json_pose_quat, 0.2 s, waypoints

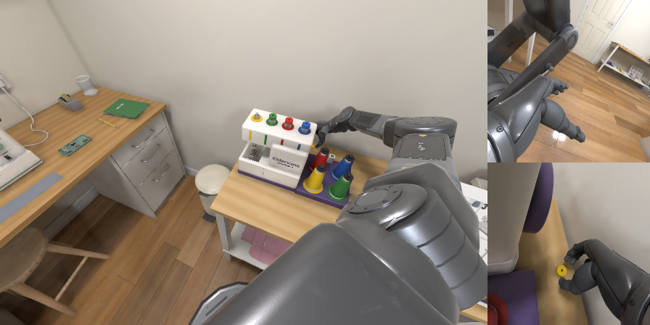R 383 -708 799, 0 0 -100, 99 -14 0, 38, tips 15 20 124, 23 73 125, 6 73 125, -10 41 66, -22 39 60. L -83 334 540, -77 44 -47, 51 86 -3, 96, tips 15 12 123, 21 -106 124, 4 -106 125, -13 -107 122, -28 -104 102. Base. Head -37 49. Camera 59 -50 1419, 51 -40 -76, -61 -80 1
{"right": {"position": [0.383, -0.708, 0.799], "rotation": [0.002, 0.753, 0.658, -0.001], "gripper": 0.038, "thumb": [0.015, 0.020, 0.124], "index": [0.023, 0.073, 0.125], "middle": [0.006, 0.073, 0.125], "ring": [-0.010, 0.041, 0.066], "little": [-0.022, 0.039, 0.060]}, "left": {"position": [-0.083, 0.334, 0.540], "rotation": [0.501, -0.232, -0.825, -0.125], "gripper": 0.096, "thumb": [0.015, 0.012, 0.123], "index": [0.021, -0.106, 0.124], "middle": [0.004, -0.106, 0.125], "ring": [-0.013, -0.107, 0.122], "little": [-0.028, -0.104, 0.102]}, "base": [0.000, 0.000, 0.000], "head": [-0.650, 0.851]}

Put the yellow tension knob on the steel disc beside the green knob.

{"right": {"position": [0.383, -0.709, 0.779], "rotation": [0.001, 0.753, 0.658, -0.001], "thumb": [0.015, 0.021, 0.124], "little": [-0.021, 0.039, 0.060]}}
